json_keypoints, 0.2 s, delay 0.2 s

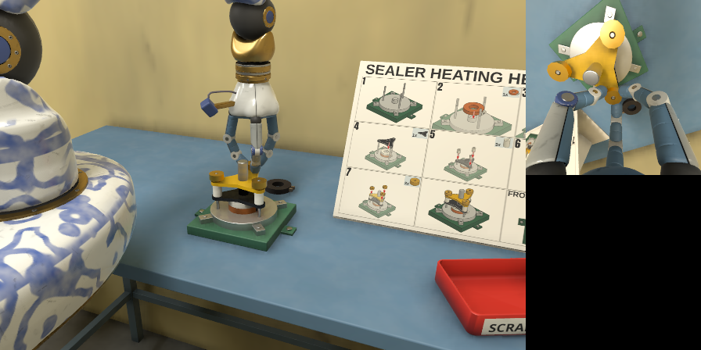R 424 -149 103, 0 0 -100, 87 49 0, 20, tips 0 -19 146, 16 8 146, -11 13 146. Base. Camera -280 -458 404, 85 35 -39, 38 -92 0
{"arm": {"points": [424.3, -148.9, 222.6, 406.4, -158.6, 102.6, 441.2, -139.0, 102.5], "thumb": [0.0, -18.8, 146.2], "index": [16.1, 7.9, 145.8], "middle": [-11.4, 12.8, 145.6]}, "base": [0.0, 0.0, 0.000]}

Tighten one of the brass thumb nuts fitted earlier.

{"arm": {"points": [424.0, -148.9, 223.7, 404.6, -159.3, 103.8, 442.3, -138.4, 103.6], "thumb": [0.0, -20.6, 146.0], "index": [17.6, 8.0, 145.4], "middle": [-12.5, 13.0, 145.2]}, "base": [0.1, 0.1, 0.000]}
